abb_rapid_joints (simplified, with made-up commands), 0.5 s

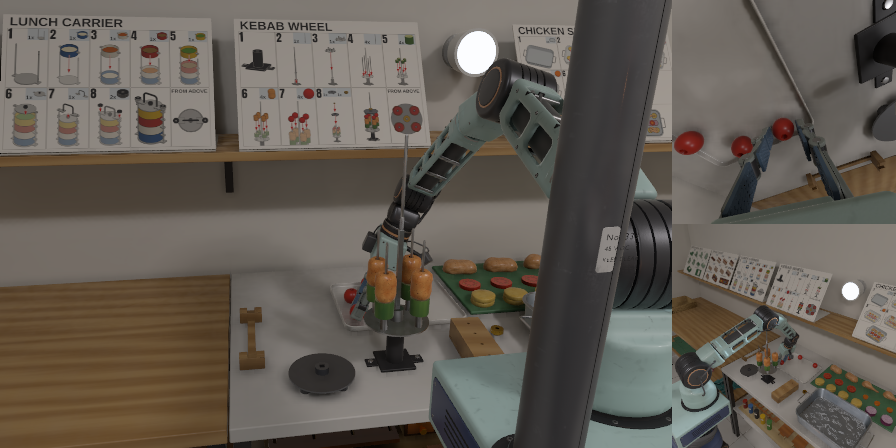R joints 9 66 18 72 8 39 -85, 660 110 39, 9 36 -93, -97 25 0, 42. Torso joints 422. Base. Camera -401 375 603, 93 -18 -32, -19 -98 1
MoveAbsJ [9.4,66.2,17.6,71.9,8.5,38.9,-84.7], v10, fine, tool0;
g_MoveTo 41.7;
Set_torso [422.3];
Set_base [0.0,0.0,0.0];

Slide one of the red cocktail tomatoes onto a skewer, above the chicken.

MoveAbsJ [9.4,66.5,17.6,71.8,8.4,38.7,-84.7], v10, fine, tool0;
g_MoveTo 30.7;
Set_base [0.0,-0.1,0.0];
